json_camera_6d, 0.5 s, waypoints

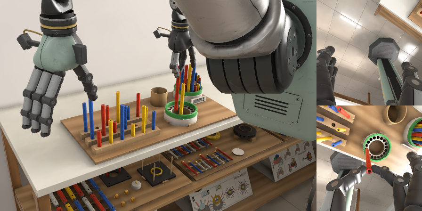R 68 -114 1139, -2 85 52, 43 -47 77, 6, tips 0 -14 144, 23 79 145, 0 11 145, -23 79 145. L -175 4 646, -4 89 46, 51 -38 77, 126, tips 0 76 145, 23 -74 147, 0 -74 147, -23 -74 147. Base. Camera 633, 5 -89 -46
{"right": {"position": [0.068, -0.114, 1.139], "rotation": [-0.902, -0.237, 0.361, 0.432, -0.466, 0.772], "gripper": 0.006, "thumb": [0.000, -0.014, 0.144], "index": [0.023, 0.079, 0.145], "middle": [0.000, 0.011, 0.145], "ring": [-0.023, 0.079, 0.145]}, "left": {"position": [-0.175, 0.004, 0.646], "rotation": [-0.860, -0.268, 0.433, 0.508, -0.377, 0.775], "gripper": 0.126, "thumb": [0.000, 0.076, 0.145], "index": [0.023, -0.074, 0.147], "middle": [0.000, -0.074, 0.147], "ring": [-0.023, -0.074, 0.147]}, "base": [0.000, 0.000, 0.000]}

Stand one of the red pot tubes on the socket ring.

{"right": {"position": [0.073, -0.106, 1.139], "rotation": [-0.902, -0.237, 0.361, 0.431, -0.467, 0.772], "gripper": 0.000, "thumb": [0.000, -0.005, 0.141], "index": [0.023, 0.079, 0.144], "middle": [0.000, -0.003, 0.140], "ring": [-0.023, 0.079, 0.144]}, "left": {"position": [-0.175, 0.004, 0.646], "rotation": [-0.861, -0.269, 0.433, 0.507, -0.376, 0.775], "gripper": 0.126, "thumb": [0.000, 0.076, 0.145], "index": [0.023, -0.074, 0.147], "middle": [0.000, -0.074, 0.147], "ring": [-0.023, -0.074, 0.147]}, "base": [0.000, 0.000, 0.000]}
